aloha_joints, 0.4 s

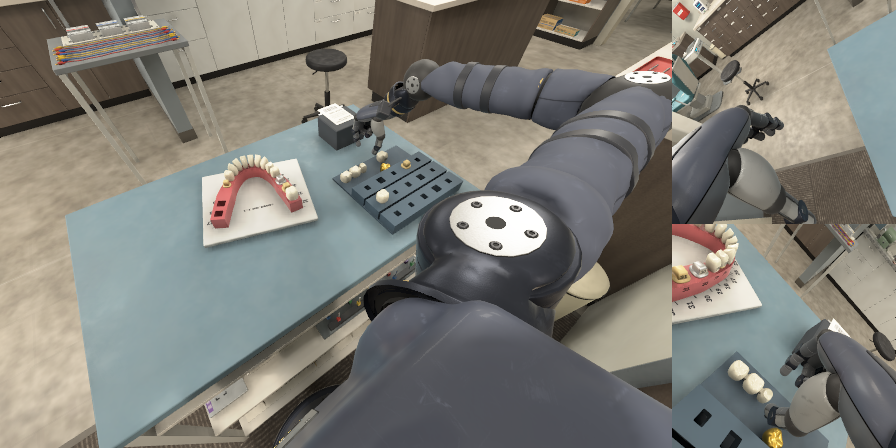R joints 77 105 -88 99 96 -42 -6, 414 -590 124, 0 0 -100, 100 -3 0, 23, tips 15 20 124, 15 73 126, 7 44 74, -10 41 66, -21 39 60. L joints 87 62 -56 127 74 -99 59, 460 240 311, 0 0 -100, -100 0 0, 96, tips 15 12 123, 21 -106 124, 4 -106 125, -13 -107 122, -28 -104 102. Torso joints 724. Base. Head -52 52. Camera 97 -59 568, 38 -48 -79, -78 -62 0
[1.516, 1.076, -0.970, 2.222, 1.299, -1.728, 1.027, 1.00, 0.015, 0.012, 0.123, 0.021, -0.106, 0.124, 0.004, -0.106, 0.125, -0.013, -0.107, 0.122, -0.028, -0.104, 0.102, 1.339, 1.826, -1.539, 1.721, 1.669, -0.724, -0.110, 0.24, 0.015, 0.020, 0.124, 0.015, 0.073, 0.126, 0.007, 0.044, 0.074, -0.010, 0.041, 0.066, -0.021, 0.039, 0.060, 0.724, 0.000, 0.000, 0.000, -0.901, 0.906]

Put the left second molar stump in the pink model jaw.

[1.516, 1.076, -0.971, 2.223, 1.298, -1.728, 1.028, 1.00, 0.015, 0.012, 0.123, 0.021, -0.106, 0.124, 0.004, -0.106, 0.125, -0.013, -0.107, 0.122, -0.028, -0.104, 0.102, 1.332, 1.954, -1.594, 1.623, 1.792, -0.686, -0.233, 0.24, 0.015, 0.020, 0.124, 0.015, 0.073, 0.126, 0.006, 0.044, 0.074, -0.010, 0.041, 0.066, -0.021, 0.039, 0.060, 0.723, 0.000, 0.000, 0.000, -0.901, 0.906]
